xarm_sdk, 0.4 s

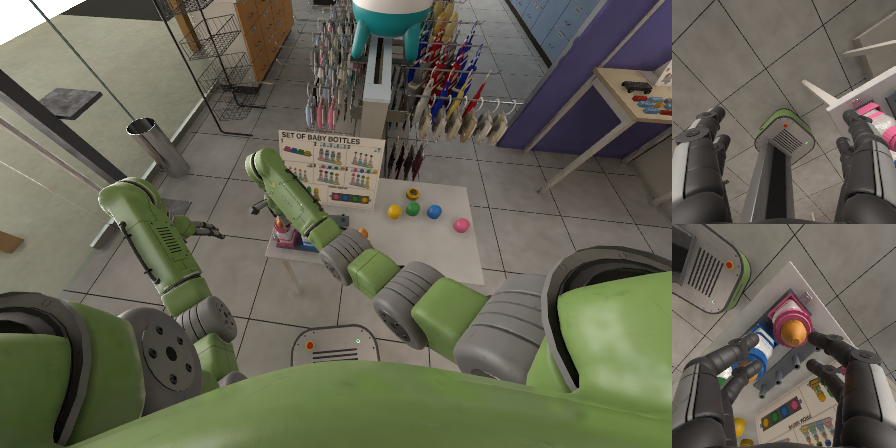R 523 142 176, 0 0 -100, 81 59 0, 53, tips 19 -35 146, 18 34 146, -18 35 146, -18 -35 147. L 410 397 216, 0 0 -100, 67 -75 0, 126, tips 18 74 147, 18 -74 147, -18 -74 147, -18 74 147. Base. Camera 100 -2 846, 50 -4 -87, -8 -100 0
right.set_servo_cartesian([523.4, 141.7, 175.5, 179.8, 0.1, 126.3])
right.set_gripper_position(358)
right.move_thumb(18.5, -34.8, 145.9)
right.move_index(18.4, 34.4, 146.2)
right.move_middle(-18.4, 34.9, 146.5)
right.move_ring(-18.4, -34.9, 146.6)
left.set_servo_cartesian([410.3, 397.2, 215.6, 179.9, -0.1, 41.7])
left.set_gripper_position(850)
left.move_thumb(18.4, 74.0, 146.6)
left.move_index(18.4, -74.1, 146.5)
left.move_middle(-18.4, -74.1, 146.5)
left.move_ring(-18.4, 74.1, 146.5)
base.move(0.0, 0.0, 0.0)

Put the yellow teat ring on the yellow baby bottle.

right.set_servo_cartesian([517.4, 42.7, 201.4, 180.3, 0.1, 126.3])
right.set_gripper_position(366)
right.move_thumb(18.5, -35.0, 146.9)
right.move_index(18.4, 34.8, 146.2)
right.move_middle(-18.4, 35.1, 146.5)
right.move_ring(-18.4, -34.9, 146.7)
left.set_servo_cartesian([410.2, 396.2, 216.1, 180.0, -0.2, 41.7])
base.move(-0.1, 0.1, 0.0)
